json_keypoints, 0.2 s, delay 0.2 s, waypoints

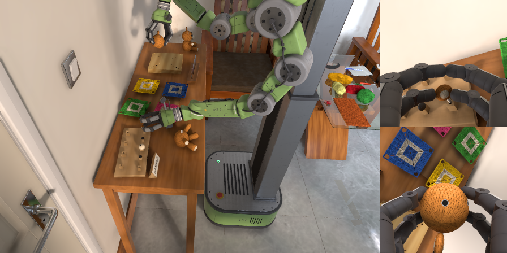R 504 -229 1027, 18 35 -92, 83 45 34, 43, tips 19 -29 145, 18 30 145, -18 31 145, -18 -30 145. L 541 158 842, 95 25 -16, 15 -88 -45, 0, tips 19 9 130, 18 -4 130, -18 -18 130, -18 17 130. Base. Camera 301 984 1643, 2 -72 -70, -100 -5 2
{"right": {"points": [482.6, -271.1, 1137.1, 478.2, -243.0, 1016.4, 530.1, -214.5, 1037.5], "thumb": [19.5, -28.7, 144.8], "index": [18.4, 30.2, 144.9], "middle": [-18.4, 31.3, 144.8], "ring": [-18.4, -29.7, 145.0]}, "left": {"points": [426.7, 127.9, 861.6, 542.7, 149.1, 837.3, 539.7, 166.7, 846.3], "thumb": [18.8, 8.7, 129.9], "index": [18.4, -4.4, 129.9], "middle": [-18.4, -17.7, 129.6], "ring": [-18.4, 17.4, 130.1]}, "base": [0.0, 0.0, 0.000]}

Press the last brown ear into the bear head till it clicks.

{"right": {"points": [483.2, -272.1, 1137.1, 484.5, -240.5, 1018.9, 523.8, -218.2, 1035.0], "thumb": [17.6, 13.6, 124.5], "index": [20.4, -27.9, 109.9], "middle": [-17.4, -27.8, 98.1], "ring": [-16.4, 28.2, 102.0]}, "left": {"points": [426.4, 128.1, 858.2, 542.4, 149.3, 834.0, 539.4, 166.8, 843.0], "thumb": [18.8, 6.0, 128.9], "index": [18.4, -1.5, 129.0], "middle": [-18.4, -16.4, 129.3], "ring": [-18.4, 15.6, 129.4]}, "base": [-0.5, 0.5, 0.000]}
